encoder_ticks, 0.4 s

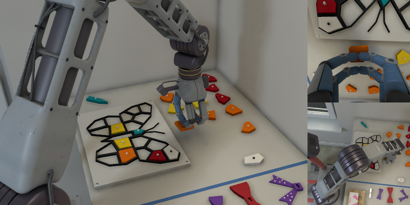R joints -36 28 106 0 46 -57, 747 311 848, 0 -1 -100, -6 100 -1, 0, tips 18 -9 130, 18 7 131, -18 6 130, -18 -6 130. Torso joints 298. Base. Camera 411 -519 1468, 23 82 -52, 95 -30 -5
1641,2371,3252,2043,2570,1398,0,18,-9,130,18,7,131,-18,6,130,-18,-6,130,298,0,0,2048

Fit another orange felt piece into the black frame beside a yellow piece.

1507,2348,3293,2050,2550,1545,0,18,-5,128,18,1,127,-18,1,128,-18,-2,128,298,0,0,2048
